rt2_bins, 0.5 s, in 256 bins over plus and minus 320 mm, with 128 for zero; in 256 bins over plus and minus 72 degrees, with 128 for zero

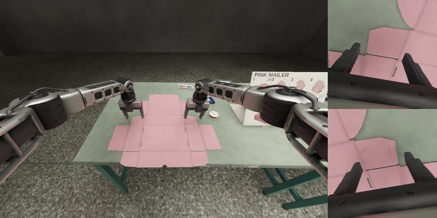R 580 -173 39, 0 5 -100, 1 -100 -5, 80. L 576 169 46, 0 -5 -100, 1 -100 5, 80. Base. Head 0 43. Camera 124 0 527, 73 0 -68, 0 -100 0

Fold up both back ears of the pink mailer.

0 128 129 118 128 128 128 70 128 128 115 128 128 128 70 128 128 128 128 128
